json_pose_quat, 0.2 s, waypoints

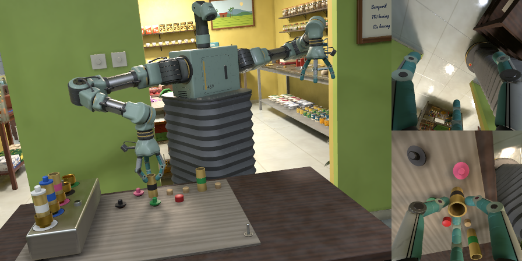R 219 -452 89, -1 0 -100, -20 98 0, 35, tips 0 -25 147, 23 13 147, -21 12 147. L 304 439 338, 0 0 -100, 53 -85 0, 142, tips 0 82 147, 71 -41 147, -71 -41 147. Base. Camera 1388 -1049 561, -80 56 -23, 59 80 -10
{"right": {"position": [0.219, -0.452, 0.089], "rotation": [0.003, 0.101, -0.995, 0.000], "gripper": 0.035, "thumb": [0.000, -0.025, 0.147], "index": [0.023, 0.013, 0.147], "middle": [-0.021, 0.012, 0.147]}, "left": {"position": [0.304, 0.439, 0.338], "rotation": [0.000, 0.961, 0.277, 0.000], "gripper": 0.142, "thumb": [0.000, 0.082, 0.147], "index": [0.071, -0.041, 0.147], "middle": [-0.071, -0.041, 0.147]}, "base": [0.000, 0.000, 0.000]}

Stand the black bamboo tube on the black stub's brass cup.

{"right": {"rotation": [0.002, 0.101, -0.995, 0.000], "gripper": 0.017, "thumb": [0.000, -0.021, 0.147], "index": [0.020, 0.011, 0.147], "middle": [-0.017, 0.010, 0.147]}, "left": {"position": [0.304, 0.438, 0.338], "rotation": [0.003, 0.961, 0.277, -0.002]}}
